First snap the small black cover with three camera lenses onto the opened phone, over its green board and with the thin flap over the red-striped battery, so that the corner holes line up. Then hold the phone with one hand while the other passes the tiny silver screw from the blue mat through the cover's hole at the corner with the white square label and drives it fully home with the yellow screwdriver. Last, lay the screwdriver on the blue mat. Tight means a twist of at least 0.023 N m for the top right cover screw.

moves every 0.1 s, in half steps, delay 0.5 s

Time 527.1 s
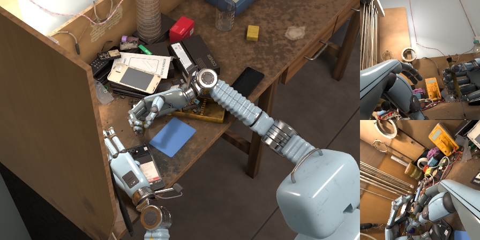C552 R471822496486492401405529511004t517576627i524594624m507600628r489608623l472611606e575841498 L457831481489560579560568458108t515470626i525345628m506345627r491437572l479439562e489860359

hold
R500500500499500499500
hold
hold
hold
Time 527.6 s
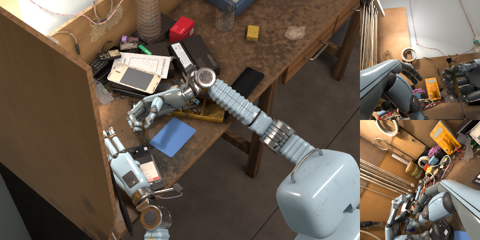C552 R471822495486493401405529511004t517576627i524594624m507600628r489608623l472611606e574840497 L457831481489560579560568457108t515470626i525345628m506345627r491437572l479439562e490860359

R500496500
R500494500
R500498500
hold
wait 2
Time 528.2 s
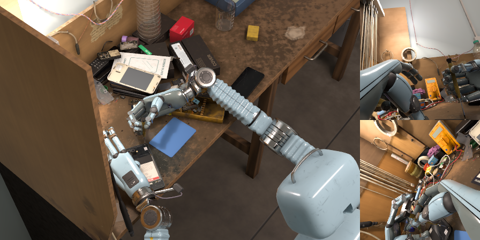C552 R471822495486492401405530511004t517576627i524594624m507600628r489608623l472611606e574840497 L457831481489560579560568457108t515470626i525345628m506345627r491437572l479439562e489860359

R501500499
R500500497
hold
R500500500
hold
R501500499
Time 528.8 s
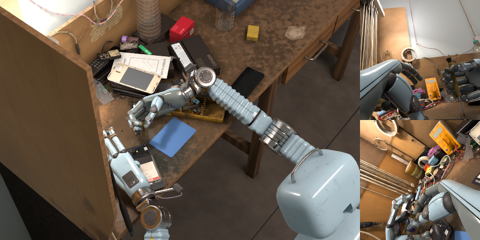C552 R471822496486492401405530511004t517576627i524594624m507600628r489608623l472611606e574839497 L457831481489560579560568457108t515470626i525345628m506345627r491437572l479439562e489860359

hold
hold
R500502500
R500504500
R500504500
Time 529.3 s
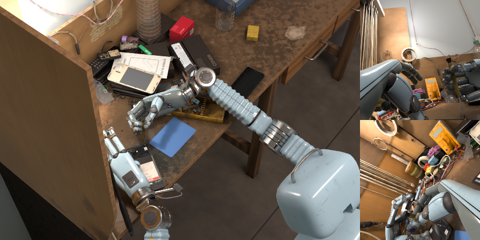C552 R471822495486492401405530511004t517576627i524594624m507600628r489608623l472611606e574840497 L457831481489560579560568457108t515470626i525345628m506345627r491437572l479439562e489860359

R500504500
R500504500
R500504500500502500500
R501506501500510500500
R504506504500522500500
